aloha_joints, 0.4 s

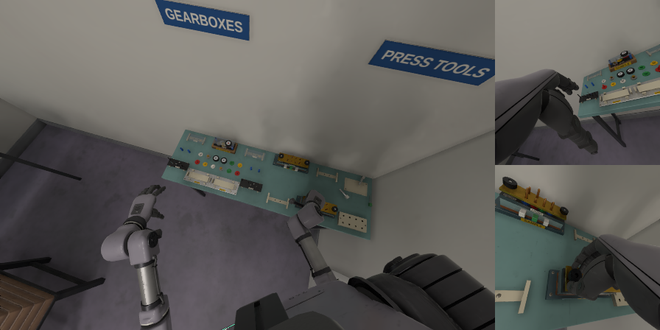R joints -32 -3 106 -40 -60 76, 242 -342 87, -1 1 -100, 48 -88 -1, 24, tips 15 27 124, 22 66 125, 5 66 125, -12 43 55, -28 41 51. L joints -14 14 123 22 -59 -7, 436 276 231, 21 -9 -97, -94 24 -23, 96, tips 15 12 123, 26 -105 124, 5 -106 125, -16 -106 122, -40 -102 103. Torso joints 646. Base. Camera 212 -19 933, 34 -12 -93, -35 -94 0
[-0.246, 0.248, 2.150, 0.383, -1.022, -0.116, 1.00, 0.015, 0.012, 0.123, 0.026, -0.105, 0.124, 0.005, -0.106, 0.125, -0.016, -0.106, 0.122, -0.040, -0.102, 0.103, -0.563, -0.050, 1.854, -0.690, -1.044, 1.319, 0.25, 0.015, 0.027, 0.124, 0.022, 0.066, 0.125, 0.005, 0.066, 0.125, -0.012, 0.043, 0.055, -0.028, 0.041, 0.051, 0.646, 0.000, 0.000, 0.000]

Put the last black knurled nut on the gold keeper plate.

[-0.245, 0.246, 2.149, 0.382, -1.022, -0.117, 1.00, 0.015, 0.012, 0.123, 0.026, -0.105, 0.124, 0.005, -0.106, 0.125, -0.016, -0.106, 0.122, -0.040, -0.102, 0.103, -0.717, 0.247, 1.971, -0.036, -0.627, 0.379, 0.29, 0.015, 0.025, 0.124, 0.022, 0.068, 0.125, 0.005, 0.068, 0.125, -0.012, 0.042, 0.057, -0.028, 0.040, 0.052, 0.646, 0.000, 0.000, 0.000]
